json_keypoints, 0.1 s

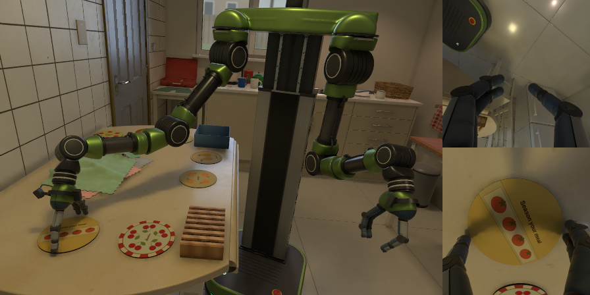R 699 -445 796, 0 0 -100, -91 -42 0, 126, tips 0 -84 140, 12 83 141, -12 83 141. L 406 384 862, 24 -24 -94, 71 71 0, 40, tips 0 29 145, 12 -28 146, -12 -28 146. Base. Camera 1146 203 1342, -86 -35 -36, -40 92 6
{"right": {"points": [698.9, -444.8, 915.6, 764.8, -414.0, 795.4, 632.5, -476.0, 795.9], "thumb": [0.0, -84.2, 140.1], "index": [11.5, 82.9, 141.3], "middle": [-11.5, 82.9, 141.4]}, "left": {"points": [377.2, 413.0, 974.3, 427.3, 404.8, 861.5, 385.0, 362.7, 861.6], "thumb": [0.0, 29.0, 145.2], "index": [11.5, -27.8, 146.1], "middle": [-11.5, -27.8, 146.1]}, "base": [0.0, 0.0, 0.000]}

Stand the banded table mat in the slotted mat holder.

{"right": {"points": [700.5, -442.6, 916.6, 765.9, -411.2, 796.3, 634.2, -474.3, 796.9], "thumb": [0.0, -97.8, 131.0], "index": [11.5, 97.0, 132.0], "middle": [-11.5, 96.9, 132.2]}, "left": {"points": [377.2, 413.0, 974.3, 427.3, 404.7, 861.5, 385.0, 362.6, 861.6], "thumb": [0.0, 29.2, 145.3], "index": [11.5, -28.1, 146.2], "middle": [-11.5, -28.1, 146.2]}, "base": [-0.1, 0.0, 0.000]}
